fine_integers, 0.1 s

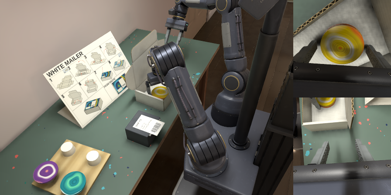R 448 -340 160, 3 59 -81, 100 -5 0, 57. L 399 -93 25, 0 0 -100, 64 77 0, 110. Base. Camera -66 727 872, 41 -61 -68, -87 -49 -9
44825,-34031,16038,-19154,-18180,-6259,5715,39884,-9318,2465,-10754,-29491,-48,11000,0,0,0

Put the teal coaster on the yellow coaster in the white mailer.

44824,-34021,16044,-19159,-18186,-6251,5715,39876,-9218,5883,-10758,-29504,-45,11000,-2,4,0
